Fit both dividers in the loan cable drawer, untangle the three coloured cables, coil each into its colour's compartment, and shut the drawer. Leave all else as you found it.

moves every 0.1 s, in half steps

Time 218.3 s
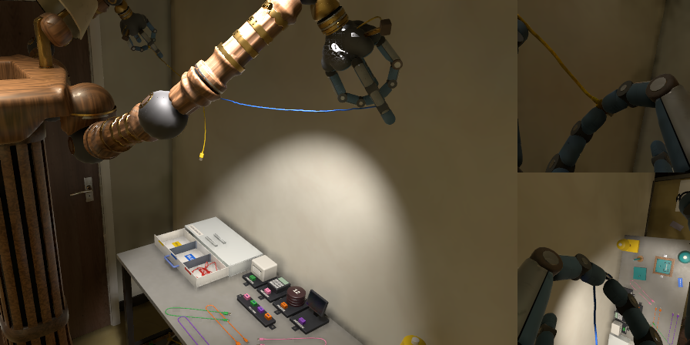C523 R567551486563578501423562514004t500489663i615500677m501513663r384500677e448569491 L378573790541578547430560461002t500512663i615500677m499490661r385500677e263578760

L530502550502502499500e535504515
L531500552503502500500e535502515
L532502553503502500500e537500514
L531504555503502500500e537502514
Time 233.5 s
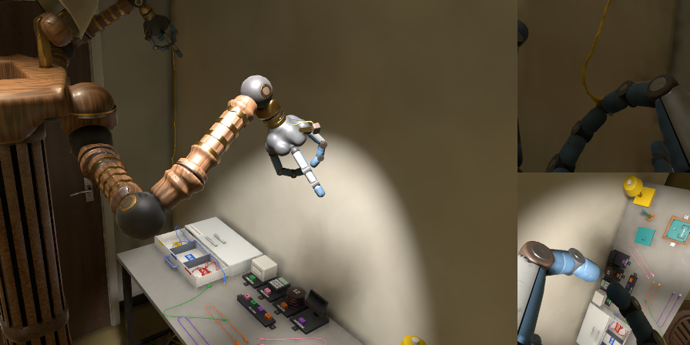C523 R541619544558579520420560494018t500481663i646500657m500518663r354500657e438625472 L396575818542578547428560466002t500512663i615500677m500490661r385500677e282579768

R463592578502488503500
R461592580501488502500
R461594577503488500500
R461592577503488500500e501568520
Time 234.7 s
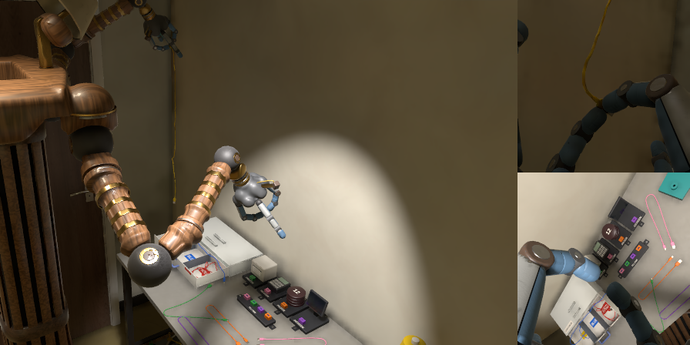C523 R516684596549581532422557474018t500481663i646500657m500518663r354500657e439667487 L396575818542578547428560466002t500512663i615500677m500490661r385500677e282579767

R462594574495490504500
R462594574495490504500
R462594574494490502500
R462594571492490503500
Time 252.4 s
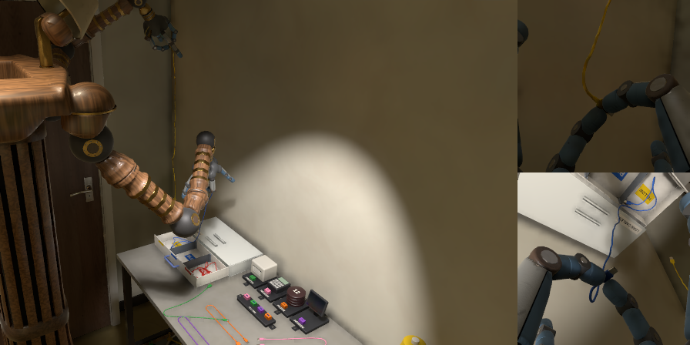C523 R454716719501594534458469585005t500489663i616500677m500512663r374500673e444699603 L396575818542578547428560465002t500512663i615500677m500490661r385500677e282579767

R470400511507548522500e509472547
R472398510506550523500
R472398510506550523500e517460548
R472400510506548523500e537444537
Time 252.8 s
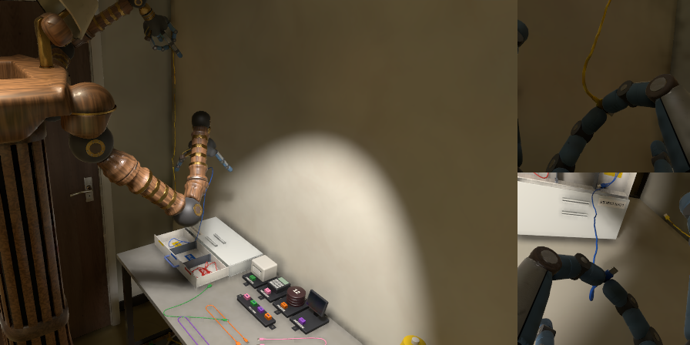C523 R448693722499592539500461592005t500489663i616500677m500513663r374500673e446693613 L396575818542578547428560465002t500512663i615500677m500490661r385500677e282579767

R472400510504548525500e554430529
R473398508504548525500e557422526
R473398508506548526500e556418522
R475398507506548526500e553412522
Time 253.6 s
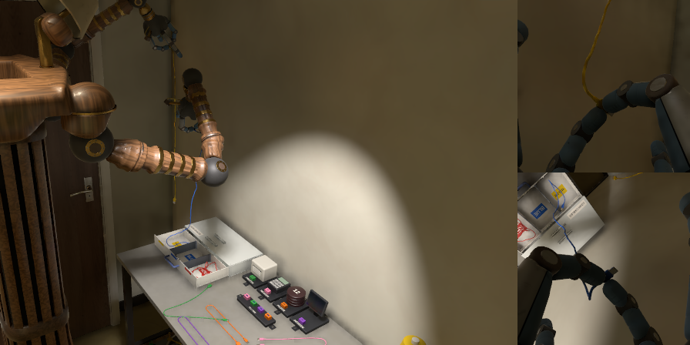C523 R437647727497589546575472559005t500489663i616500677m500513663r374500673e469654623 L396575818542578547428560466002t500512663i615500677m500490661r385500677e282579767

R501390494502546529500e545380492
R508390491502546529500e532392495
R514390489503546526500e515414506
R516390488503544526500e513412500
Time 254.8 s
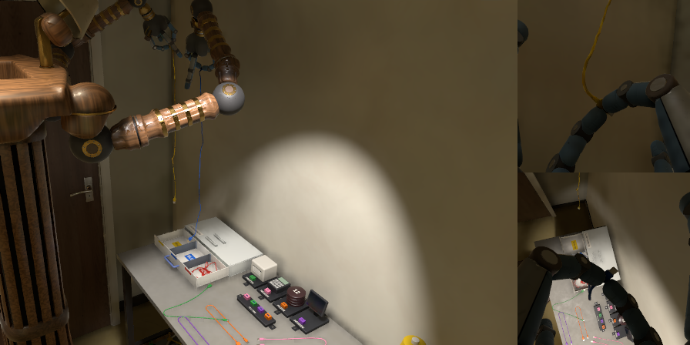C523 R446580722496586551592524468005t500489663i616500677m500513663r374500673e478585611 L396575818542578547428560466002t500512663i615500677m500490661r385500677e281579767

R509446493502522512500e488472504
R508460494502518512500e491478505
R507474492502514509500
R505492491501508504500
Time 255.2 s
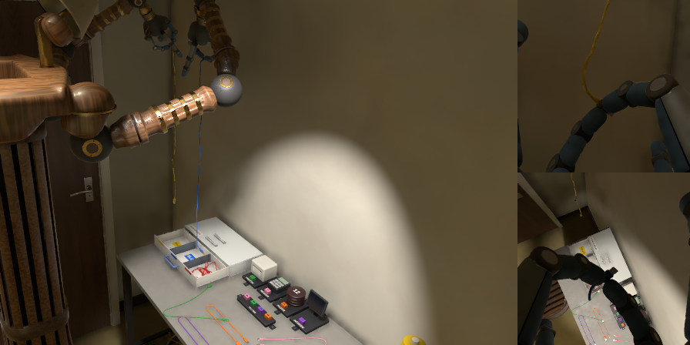C523 R448571722496585552584532455005t500489663i616500677m500513663r374500673e476579611 L396575819542578547428560465002t500512663i615500677m500490661r385500677e282579767

R501508492
R499512493
hold
hold
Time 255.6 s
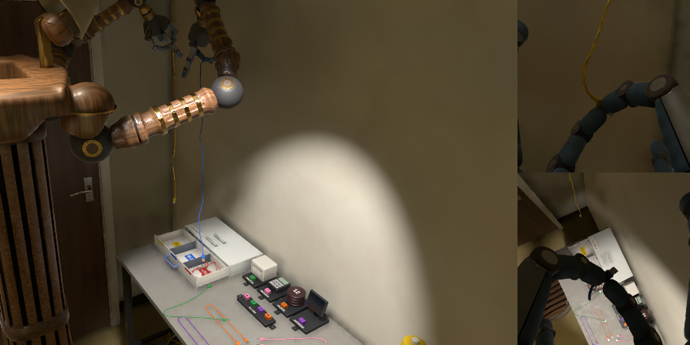C523 R449573722496585552583532454005t500489663i616500677m500513663r374500673e477581610 L396575818542578547428560466002t500512663i615500677m500490661r385500677e281579767

hold
hold
R498498494
hold
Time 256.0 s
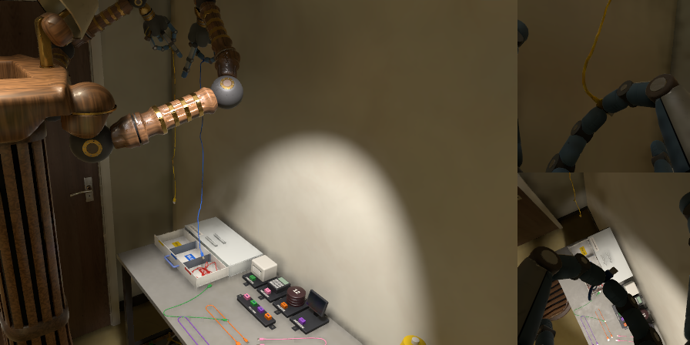C523 R448573722496585552583532454005t500489663i616500677m500513663r374500673e477581610 L396575818542578547428560465002t500512663i615500677m500490661r385500677e281579767

R498496491
hold
hold
hold
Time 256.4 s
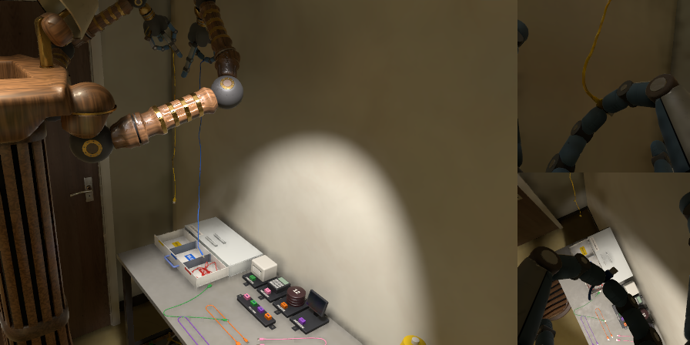C523 R448573721496585552583532454005t500489663i616500677m500513663r374500673e477581610 L396575818542578547428560466002t500512663i615500677m500490661r385500677e281579767

hold
hold
hold
hold
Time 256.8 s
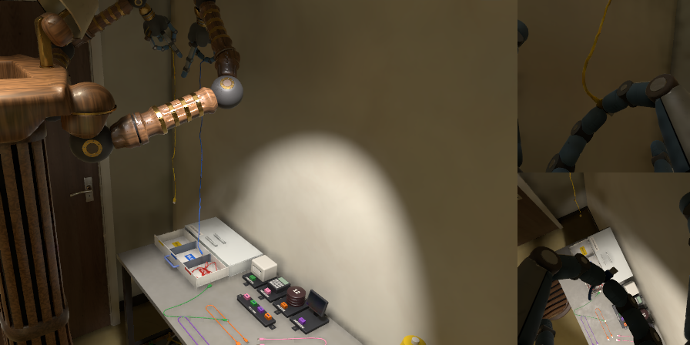C523 R448573722496585552583532454005t500489663i616500677m500513663r374500673e477581610 L396575818542578547428560465002t500512663i615500677m500490661r385500677e281579767

hold
hold
hold
hold
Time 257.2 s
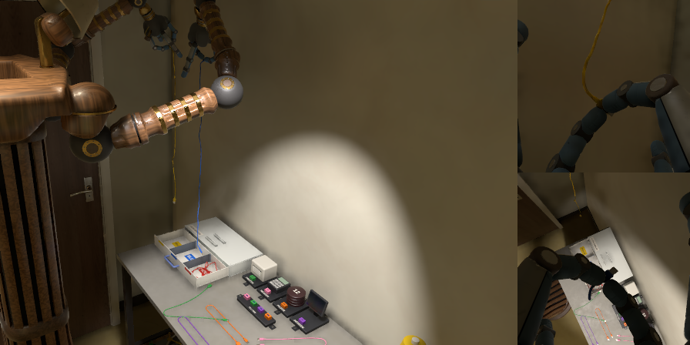C523 R448573722496585552583532454005t500489663i616500677m500513663r374500673e477581610 L396575818542578547428560466002t500512663i615500677m500490661r385500677e281579767

hold
hold
hold
hold
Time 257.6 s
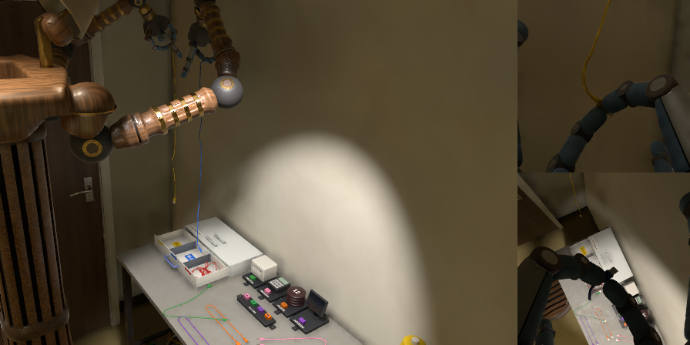C523 R448573722496585552583532454005t500489663i616500677m500513663r374500673e477581610 L396575818542578547428560465002t500512663i615500677m500490661r385500677e281579767

hold
hold
hold
hold
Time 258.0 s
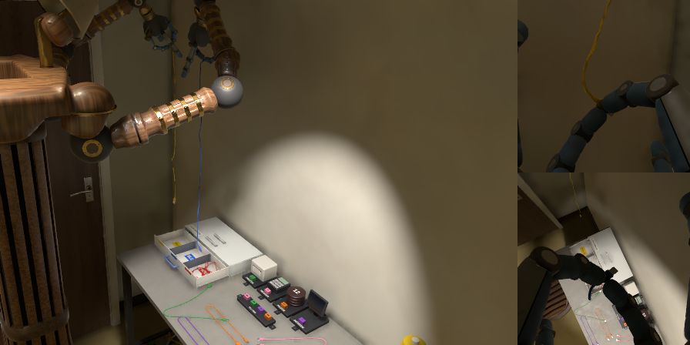C523 R448573722496585552583532454005t500489663i616500677m500513663r373500673e477581610 L396575818542578547428560465002t500512663i615500677m500490661r385500677e281579767

hold
hold
hold
hold
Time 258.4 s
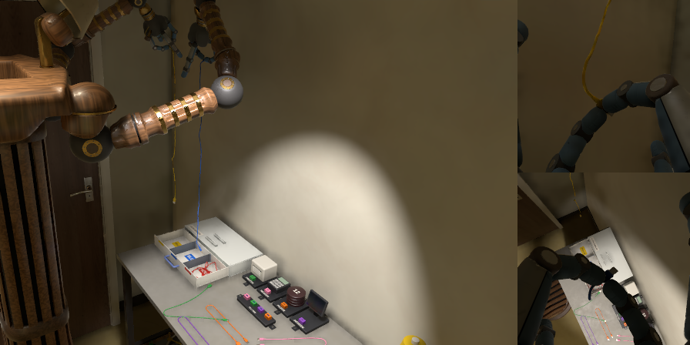C523 R448573722496585552583532454005t500489663i616500677m500513663r373500673e477581610 L396575818542578547428560465002t500512663i615500677m500490661r385500677e281579767

hold
hold
hold
hold
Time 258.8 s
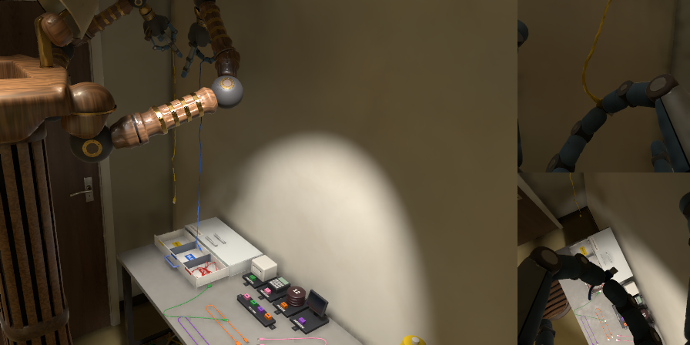C523 R448573722496585552583532454005t500489663i616500677m500513663r373500673e477581610 L396575818542578547428560465002t500512663i615500677m500490661r385500677e281579767

hold
hold
hold
hold
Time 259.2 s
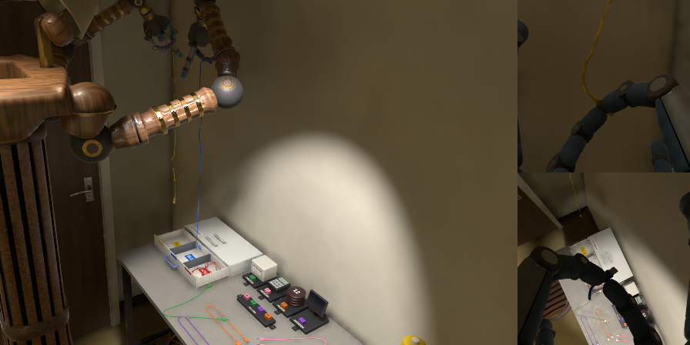C523 R448573722496585552583532454005t500489663i616500677m500513663r373500673e477581610 L396575818542578547428560465002t500512663i615500677m500490661r385500677e281579767

hold
Rm501489492
hold
hold
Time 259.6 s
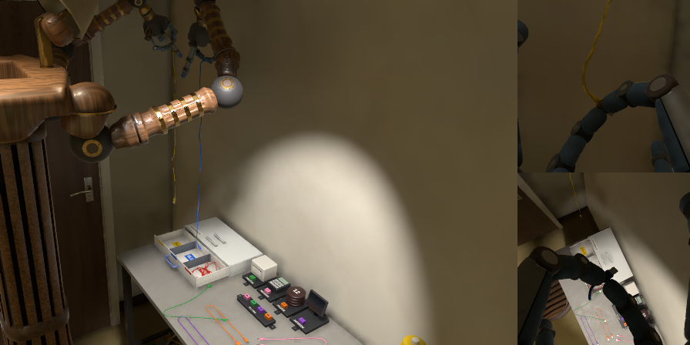C523 R448573722496585552583532454005t500489663i616500677m500513663r373500673e477581610 L396575818542578547428560465002t500512663i615500677m500490661r385500677e281579767

hold
hold
hold
hold
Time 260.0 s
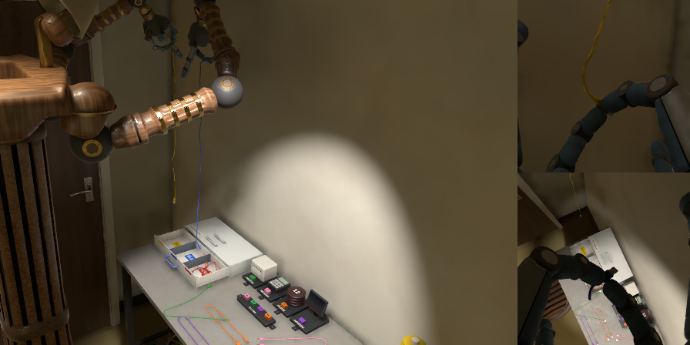C523 R448573722496585552583532454005t500489663i616500677m500513663r373500673e477581610 L396575818542578547428560465002t500512663i615500677m500490661r385500677e281579767

hold
hold
hold
hold
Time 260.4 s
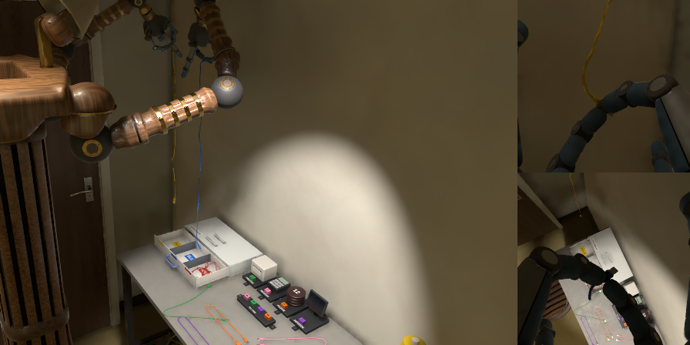C523 R448573722496585552583532454005t500489663i616500677m500513663r373500673e477581610 L396575818542578547428560465002t500512663i615500677m500490661r385500677e281579767

hold
hold
hold
hold
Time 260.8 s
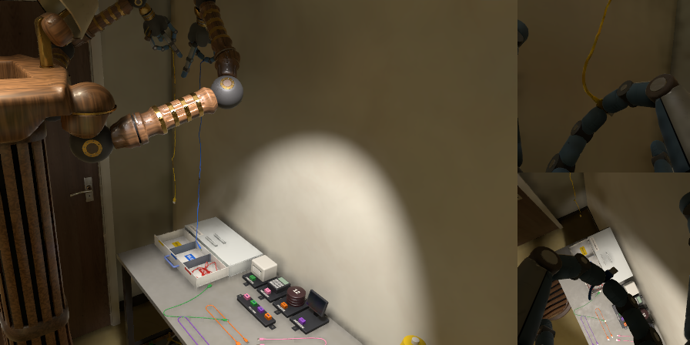C523 R448573722496585552583532454005t500489663i616500677m500513663r373500673e477581610 L396575818542578547428560465002t500512663i615500677m500490661r385500677e281579767

hold
hold
hold
hold
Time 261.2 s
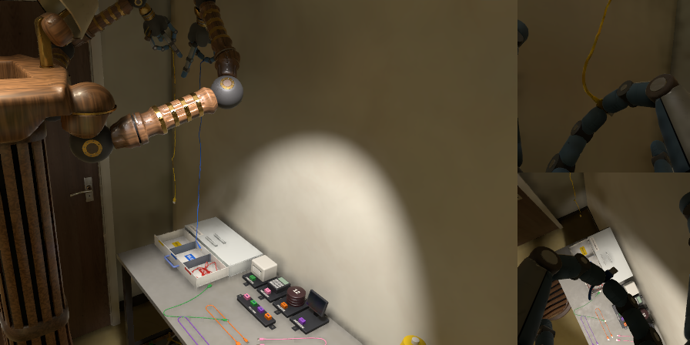C523 R448573722496585552583532454005t500489663i616500677m500513663r373500673e477581610 L396575818542578547428560465002t500512663i615500677m500490661r385500677e281579767

hold
hold
hold
R496502495
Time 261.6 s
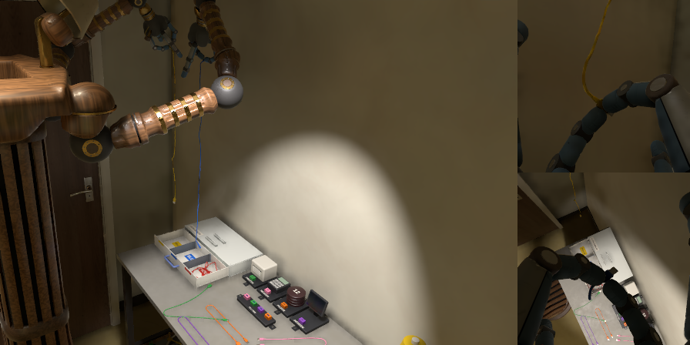C523 R448573722496585552583532454005t500489663i616500677m500513663r373500673e477581610 L396575818542578547428560465002t500512663i615500677m500490661r385500677e281579767

R496504498500498497500
R494506499500496497500
R493506501500494497500
R492506503501490494500
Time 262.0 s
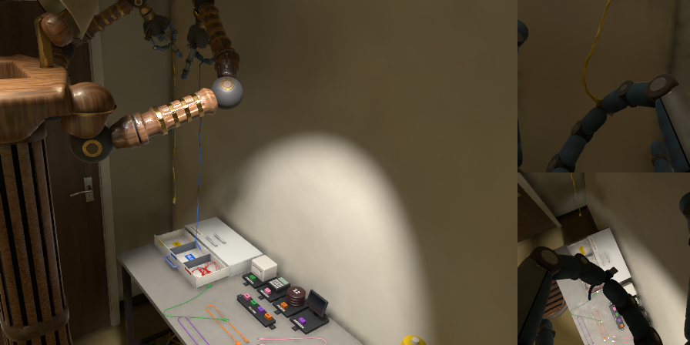C523 R447575723496585552586530458005t500489663i616500677m500513663r373500673e477581611 L396575818542578547428560465002t500512663i615500677m500490661r385500677e281579767

R491504505501490494500
R491504507501490494500
R495506509501488492500
R497512512501486492500
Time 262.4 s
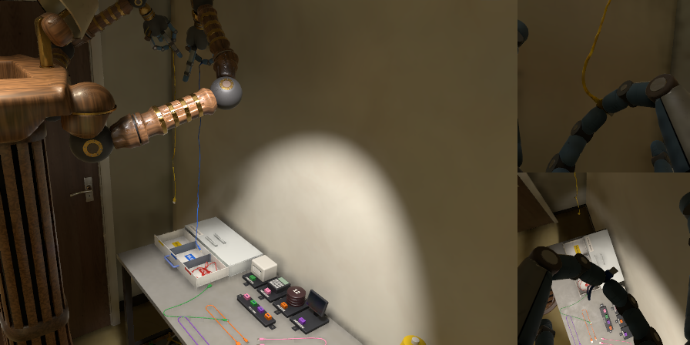C523 R446576726496586552591525466005t500489663i616500677m500513663r373500673e476582613 L396575818542578547428560465002t500512663i615500677m500490661r385500677e281579767

R500518516501486492500
R504520517501486492500
R505518516501486492500
R510518515501488492500
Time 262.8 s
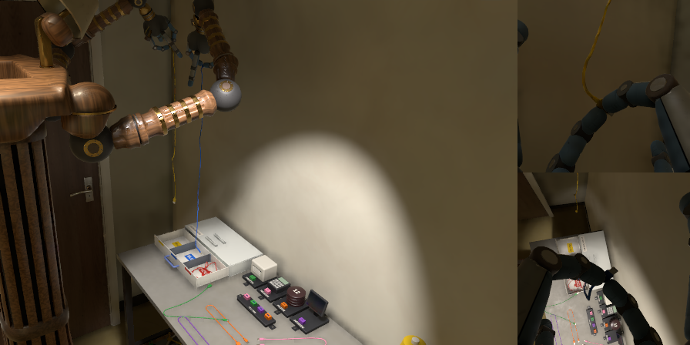C523 R447581731496586551595519476005t500489663i616500677m500513663r373500673e475585616 L396575818542578547428560465002t500512663i615500677m500490661r385500677e281579767

R512520516502488493500
R513522513502488493500
R512522511502490493500e499508508
R512520508501492494500
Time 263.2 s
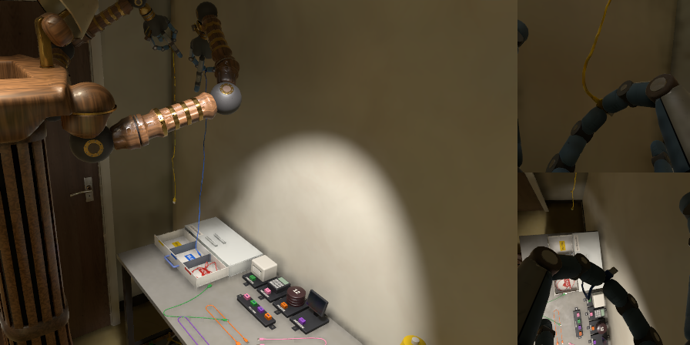C523 R450586735496585552598514484005t500489663i616500677m500513663r373500673e476588617 L396575818542578547428560465002t500512663i615500677m500490661r385500677e281579767

R512520506501492494500
R511520504
R507522505500496497500
R498524514501490494500
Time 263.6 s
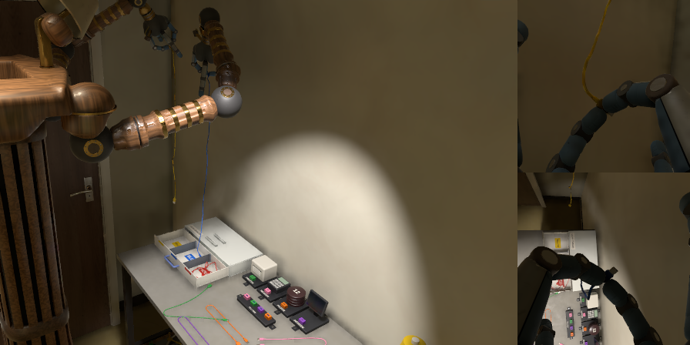C523 R452592738496586552599511489005t500489663i616500677m500513663r373500673e476591618 L396575818542578547428560466002t500512663i615500677m500490661r385500677e281579767

R488526527501482489500
R481528533502478486500
R475528533502478486500
R470528529502478486500
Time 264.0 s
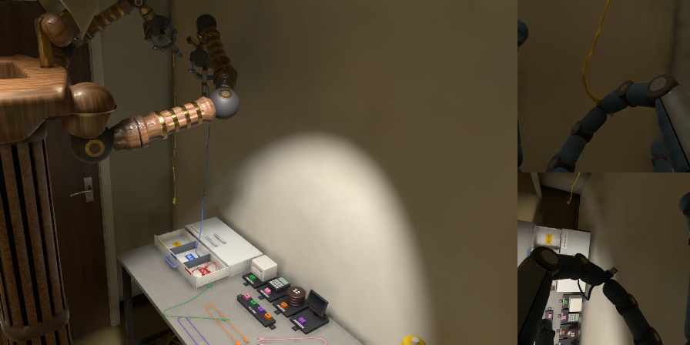C523 R447598746496586552600501506005t500489663i616500677m500513663r373500673e474594623 L396575818542578547428560465002t500512663i615500677m500490661r385500677e281579767

R467526526502478486500e486508527
R463526524503478488500e486506527
R459524522503480488500
R455528518501482489500
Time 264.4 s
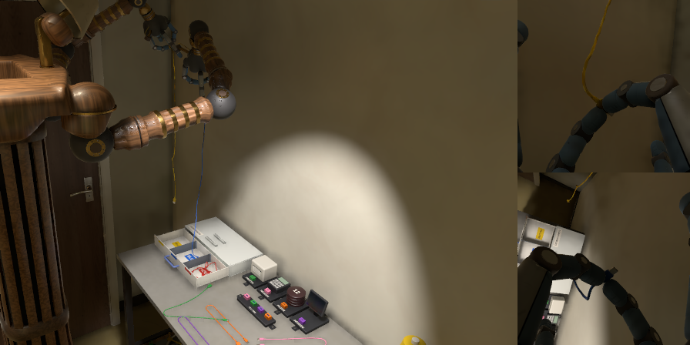C523 R439605752496585552597491523005t500489663i616500677m500513663r373500673e471595628 L396575818542578547428560466002t500512663i615500677m500490661r385500677e281579767

R451526516500484490500
R450526514499488493500
R446528510499490496500
R445528505499494496500e485508522
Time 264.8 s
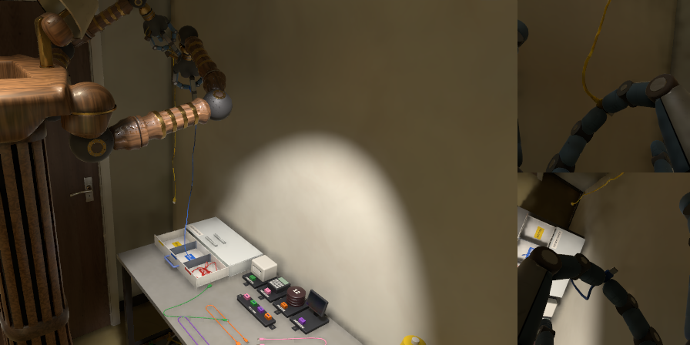C523 R427612756496586551594486531005t500489663i616500677m500513663r373500673e468598634 L396575818542578547428560465002t500512663i615500677m500490661r385500677e281579767

R444526501499496498500e483502524
R442526495499496498500
R441526491
R439526487499498498500
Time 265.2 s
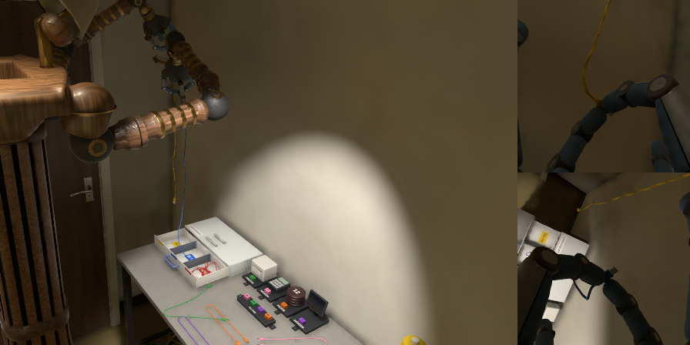C523 R414618756496587550593485533005t500489663i616500677m500513663r373500673e465599637 L396575818542578547428560465002t500512663i615500677m500490661r385500677e282579767

R438528480497496500500
R439528472e493510511
R440528463499498498500
R445526454499498498500
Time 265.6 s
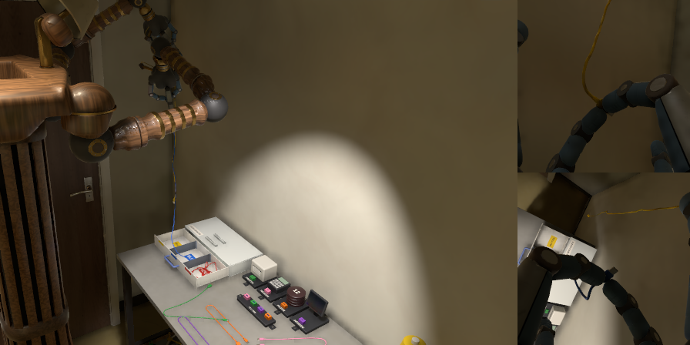C523 R401625749497587549592484535005t500489663i616500677m500513663r373500673e464601639 L396575818542578547428560465002t500512663i615500677m500490661r385500677e282579767

R449526446497498500500
R457526440497496500500
R466528435497496500500e511514488
R477528429497496500500e520512477
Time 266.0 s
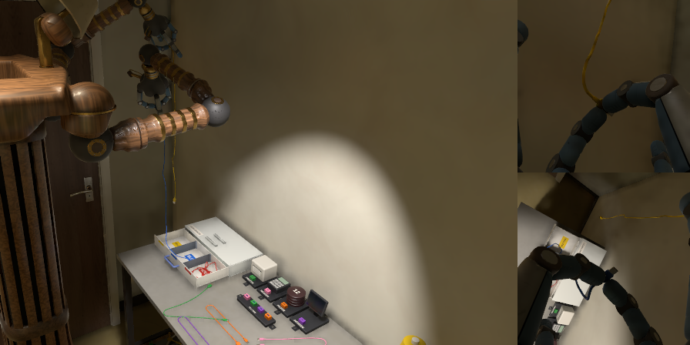C523 R392631736496588548591484537005t500489663i616500677m500513663r373500673e466605637 L396575818542578547428560466002t500512663i615500677m500490661r385500677e282578767

R484526426497496500500
R496528424496496498500
R503526423498496497500
R513526426498494497500
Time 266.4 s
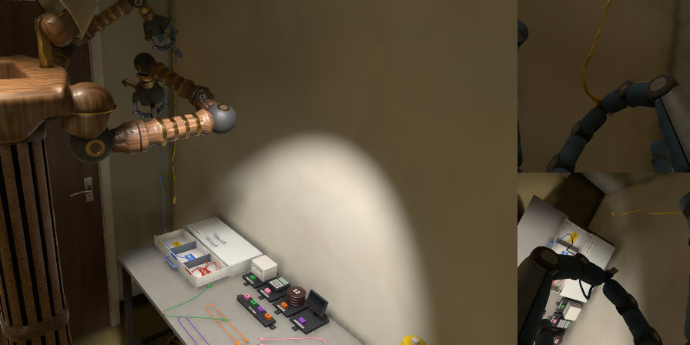C523 R392638720497588547590482540005t500489663i616500677m500513663r373500673e472609629 L396575818542578547428560466002t500512663i615500677m500490661r385500677e282579767

R519528428496494498500e531518449
R526528430496494498500
R531524437
R522514460499498498500
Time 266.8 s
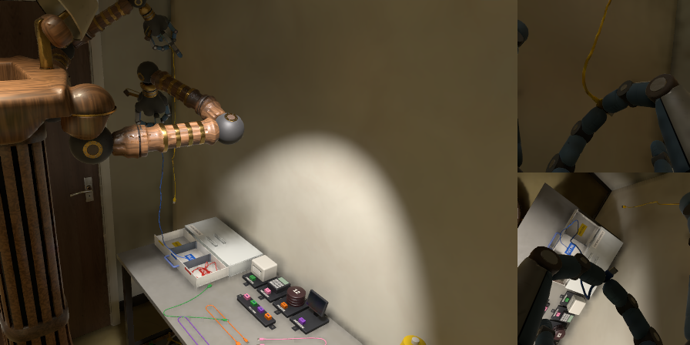C523 R398644707496589546588481544005t500489663i616500677m500513663r373500673e480614617 L396575818542578547428560465002t500512663i615500677m500490661r385500677e282579767

hold
hold
R497498500497500500500
hold
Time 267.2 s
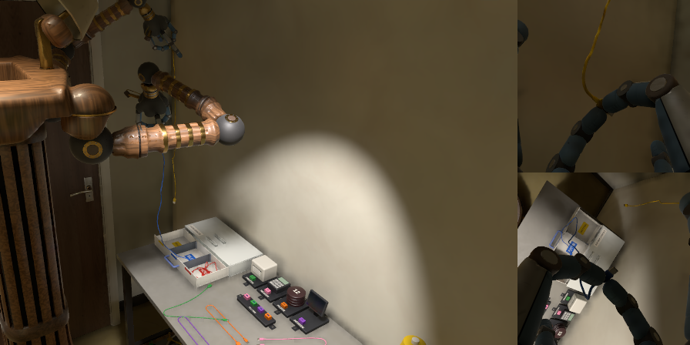C523 R398644706496589545588482544005t500489663i616500677m500513663r373500673e480614616 L396575819542578547428560465002t500512663i615500677m500490661r385500677e282579767

hold
hold
hold
R501498494
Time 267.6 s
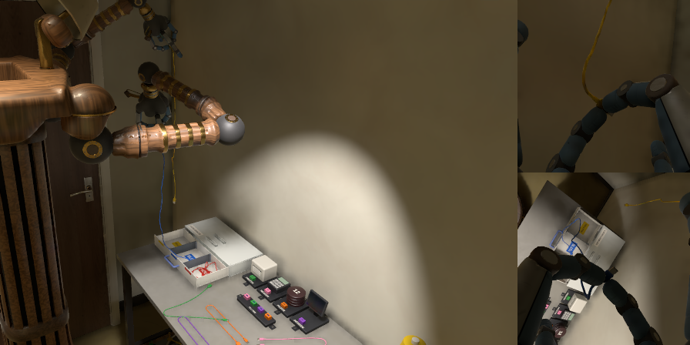C523 R399644706496589545588482544005t500489663i616500677m500513663r373500673e480614616 L396575818542578547428560466002t500512663i615500677m500490661r385500677e282579767

R500498497
hold
hold
hold
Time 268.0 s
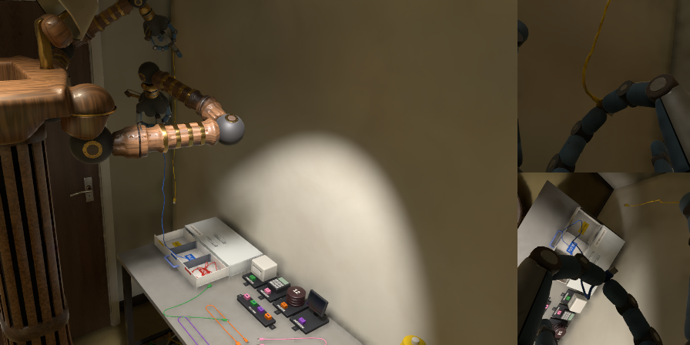C523 R399644706496589545588482544005t500489663i616500677m500513663r373500673e480614616 L396575818542578547428560465002t500512663i615500677m500490661r385500677e282579767

hold
hold
R501498494
hold
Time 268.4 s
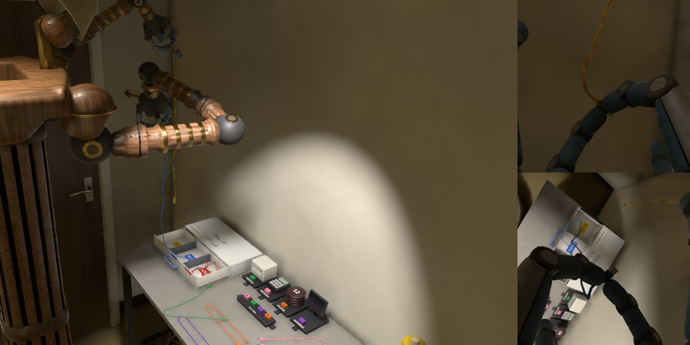C523 R399644706496589545588482544005t500489663i616500677m500513663r373500673e480614616 L396575818542578547428560466002t500512663i615500677m500490661r385500677e282579767

hold
hold
hold
hold
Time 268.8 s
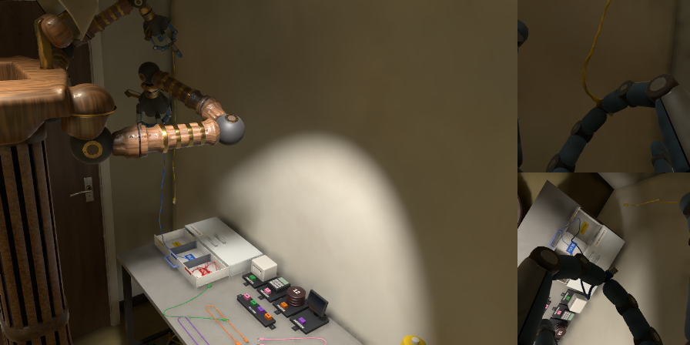C523 R399644706496589545588482544005t500489663i616500677m500513663r373500673e480614616 L396575818542578547428560465002t500512663i615500677m500490661r385500677e282579767

hold
R503492490501504502500
R507482487501510504500
R512474480501514507500
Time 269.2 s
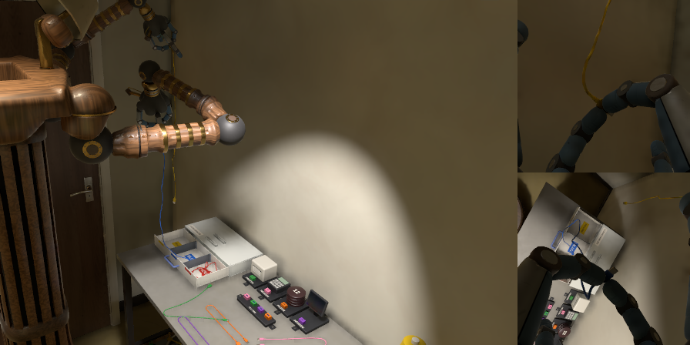C523 R400641705496589545590484540005t500489663i616500677m500513663r373500673e481614615 L396575818542578547428560465002t500512663i615500677m500490661r385500677e282579767

R520468474502518509500
R528462468502524512500
R534458460501526514500e518492455
R543460458501524514500
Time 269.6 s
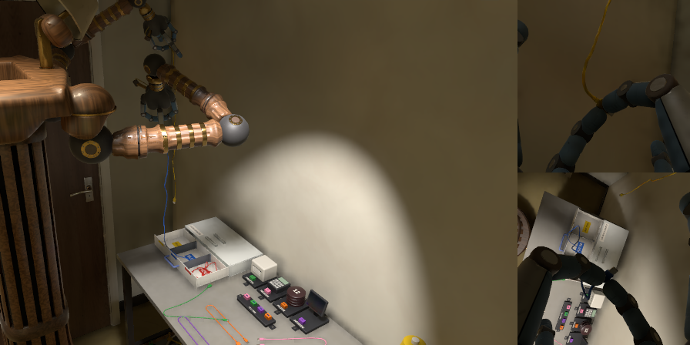C523 R407633698496588547597492522005t500489663i616500677m500513663r373500673e484612607 L396575818542578547428560466002t500512663i615500677m500490661r385500677e282579767

R548466457500520510500
R552478459501514507500
R556486461501510504500
R554498462498502501500
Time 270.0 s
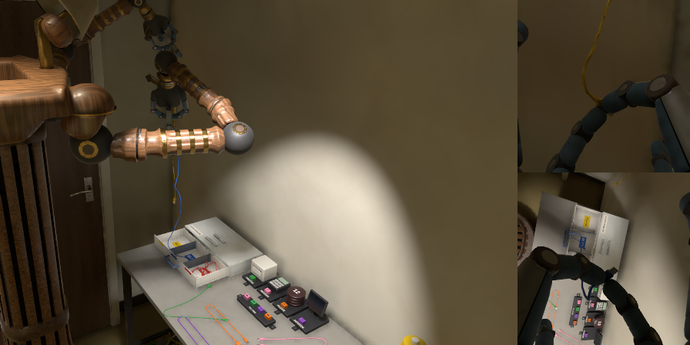C523 R419629690496588548599497513005t500489663i616500677m500513663r373500673e488614594 L396575818542578547428560466002t500512663i615500677m500490661r385500677e282579767

R550512463498494497500
R540528463498486491500e509534447
R528542462498480488500e508540445
R521550463497476487500e504540451
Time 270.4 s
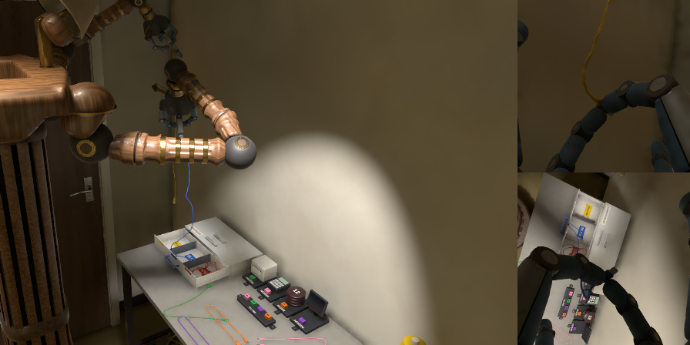C523 R428637683496588546596491525005t500489663i616500677m500513663r373500673e490622582 L396575818542578547428560466002t500512663i615500677m500490661r385500677e281579767

R520552464496474485500
R521552465498474484500
R525554467499472486500
R526552469497472487500
